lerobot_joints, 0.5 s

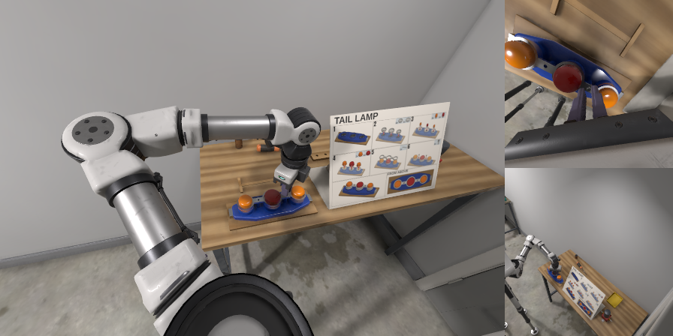R joints -39 109 83 127 71 84 -133, 570 -172 90, 0 1 -100, 70 -71 0, 12. Torso joints 540. Base. Camera 250 -13 533, 69 -11 -71, -16 -99 0
{"j1.pos": -38.7, "j2.pos": 108.8, "j3.pos": 83.3, "j4.pos": 127.0, "j5.pos": 71.0, "j6.pos": 84.3, "j7.pos": -133.1, "grip.pos": 11, "t1.pos": 539.5, "forward.pos": 0.0, "left.pos": 0.0, "turn_left.pos": 0.0}

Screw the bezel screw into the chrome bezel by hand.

{"j1.pos": -38.4, "j2.pos": 107.8, "j3.pos": 84.6, "j4.pos": 127.6, "j5.pos": 72.8, "j6.pos": 83.8, "j7.pos": -145.9, "grip.pos": 11, "t1.pos": 539.3, "forward.pos": -0.1, "left.pos": -0.1, "turn_left.pos": 0.0}
